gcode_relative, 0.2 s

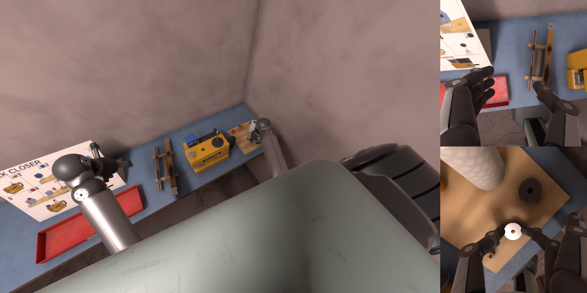R 507 -467 28, 16 -14 -98, -64 -77 1, 26, tips 0 -24 145, 23 94 137, 0 20 146, -23 96 135. L 524 262 253, 40 -4 -92, -9 -100 0, 68, tips 0 44 145, 23 -42 147, 0 -42 147, -23 -42 147. Base. Camera 116 -30 841, 48 -22 -85, -41 -91 0

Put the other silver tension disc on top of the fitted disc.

T1 G91 G1 X0.0 Y-0.4 Z7.1 A0.0 B0.0 C0.0 S10.8
T1 M100 (thumb) 0.0 -4.2 1.2
T1 M100 (index) 0.0 -1.3 1.0
T1 M100 (middle) 0.0 6.7 2.3
T1 M100 (ring) 0.0 -3.4 2.0
T2 G91 G1 X0.0 Y0.0 Z0.0 A0.0 B0.0 C0.0 S68.8
